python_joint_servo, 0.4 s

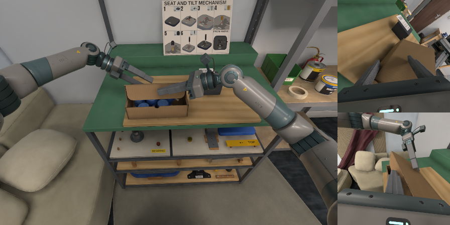R joints 50 35 -45 109 -90 53 -18, 612 -4 161, 19 91 -37, 96 -26 -13, 0. L joints 83 32 -91 63 -40 61 -20, 746 69 111, 0 -82 -58, -55 -48 68, 97. Torso joints 618. Base. Camera 125 -15 548, 69 -3 -72, -5 -100 -1
right.servo_j([0.880, 0.611, -0.788, 1.905, -1.566, 0.928, -0.313])
right.gripper.move(0.000)
left.servo_j([1.457, 0.553, -1.583, 1.102, -0.691, 1.061, -0.343])
left.gripper.move(0.097)
torso.move(0.618)
base.move(0.000, 0.000, 0.000)

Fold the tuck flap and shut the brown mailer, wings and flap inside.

right.servo_j([0.805, 0.623, -0.804, 1.921, -1.601, 0.887, -0.348])
left.servo_j([1.431, 0.556, -1.551, 1.128, -0.726, 1.053, -0.491])
